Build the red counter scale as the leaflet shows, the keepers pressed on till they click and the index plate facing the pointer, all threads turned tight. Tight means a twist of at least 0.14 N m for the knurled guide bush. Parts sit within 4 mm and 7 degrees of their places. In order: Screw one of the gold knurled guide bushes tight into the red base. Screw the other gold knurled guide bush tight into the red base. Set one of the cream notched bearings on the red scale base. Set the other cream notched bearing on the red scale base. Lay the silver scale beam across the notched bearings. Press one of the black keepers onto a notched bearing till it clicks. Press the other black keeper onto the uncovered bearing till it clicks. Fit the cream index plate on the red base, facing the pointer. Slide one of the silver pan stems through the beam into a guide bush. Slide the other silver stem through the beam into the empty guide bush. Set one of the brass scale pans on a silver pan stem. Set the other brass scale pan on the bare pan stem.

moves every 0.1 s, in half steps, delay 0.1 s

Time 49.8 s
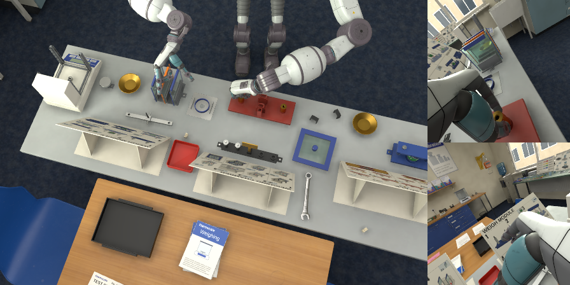C569 R439905465532557425408500461083t521486652i522625654m508555593e370878599 L506968480498600500599502486009t528463653i524422654m509445578e630921527

L500468497t498500500
L500462500t499502500i500498500e503476490
L499466502t497507500i499494500m500501504
L500480500t496510500i498490500m500500507
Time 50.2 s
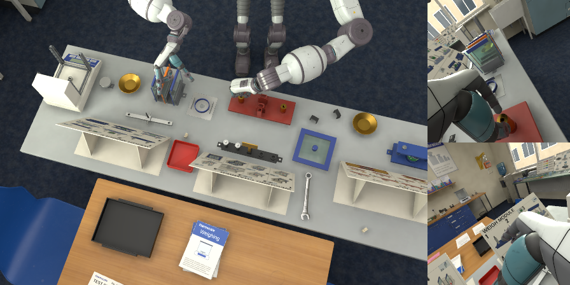C569 R439905464532558425408500461083t521486652i522625654m508555593e370878599 L506962479498600500599502486011t527464653i524420655m509445578e631918526

Lt496509500i498491500m500500507
Lm500500508
Lt498502500m500500507
R500496500 L500498500m500501506
